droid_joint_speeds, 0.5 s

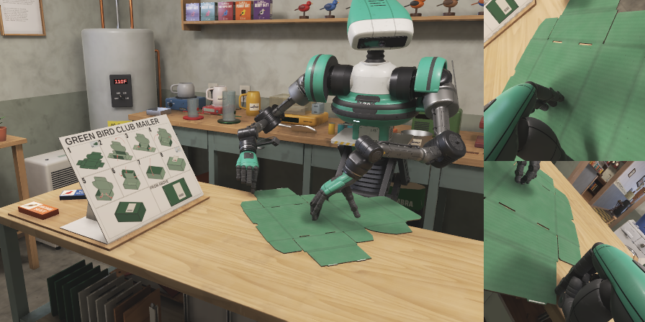R joints -3 50 -3 113 61 -45 -17, 476 -270 14, 20 12 -97, 83 50 23, 0, tips 21 44 81, 17 48 125, 6 44 74, -10 40 66, -22 38 60. L joints 54 18 -43 73 62 -80 -44, 554 58 26, -2 14 -99, -23 96 14, 96, tips 15 12 123, 21 -106 124, 4 -107 126, -13 -107 122, -28 -104 102. Torso joints 265. Base. Camera 1692 423 522, -82 -50 -28, -52 85 0

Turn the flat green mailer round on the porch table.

[-0.63, 0.02, 0.18, 0.46, -0.12, 0.15, -0.01, 1.00, 0.000, 0.000, 0.000, -0.001, -0.003, 0.000, 0.000, 0.000, 0.000, 0.000, 0.000, 0.000, 0.000, 0.000, 0.000, 0.00, 0.00, 0.00, 0.00, 0.00, 0.00, 0.00, 0.00, 0.000, 0.000, 0.000, 0.000, 0.000, 0.000, 0.000, 0.000, 0.000, 0.000, 0.000, 0.000, 0.000, 0.000, 0.000, 0.000, 0.000, 0.000, 0.000]
